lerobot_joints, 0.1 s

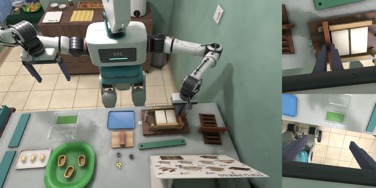R joints 158 70 -114 119 130 -114 53, 280 -320 1111, 0 0 -100, 0 -100 0, 128. L joints 101 69 -95 113 95 -93 44, 410 328 909, 1 0 -100, -1 -100 0, 11. Torso joints 300. Base. Camera 849 53 1712, -59 7 -80, 9 100 2
{"right_j1.pos": 157.5, "right_j2.pos": 69.6, "right_j3.pos": -114.0, "right_j4.pos": 118.7, "right_j5.pos": 130.0, "right_j6.pos": -113.7, "right_j7.pos": 52.8, "right_grip.pos": 100, "left_j1.pos": 100.8, "left_j2.pos": 68.7, "left_j3.pos": -94.7, "left_j4.pos": 113.0, "left_j5.pos": 95.3, "left_j6.pos": -92.9, "left_j7.pos": 43.5, "left_grip.pos": 9, "t1.pos": 300.3, "forward.pos": 0.0, "left.pos": 0.0, "turn_left.pos": 0.0}

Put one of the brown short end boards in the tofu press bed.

{"right_j1.pos": 157.6, "right_j2.pos": 69.6, "right_j3.pos": -114.0, "right_j4.pos": 118.7, "right_j5.pos": 130.0, "right_j6.pos": -113.7, "right_j7.pos": 52.9, "right_grip.pos": 100, "left_j1.pos": 98.6, "left_j2.pos": 69.1, "left_j3.pos": -95.4, "left_j4.pos": 113.5, "left_j5.pos": 93.4, "left_j6.pos": -90.6, "left_j7.pos": 43.6, "left_grip.pos": 0, "t1.pos": 300.3, "forward.pos": -0.2, "left.pos": 0.0, "turn_left.pos": 0.0}
